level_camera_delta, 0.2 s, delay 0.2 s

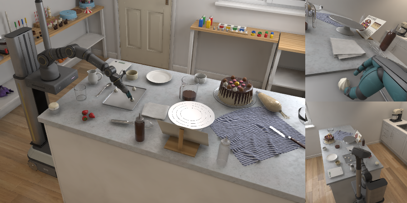R -140 1118 1676, 38 91 19, 45 0 -90, 22, tips 13 15 104, 13 63 105, 5 36 62. Base. Camera 1162, 1 57 82, 100 -1 0

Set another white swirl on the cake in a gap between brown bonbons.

R513527506500500500501t500500500m500500500 B500500500
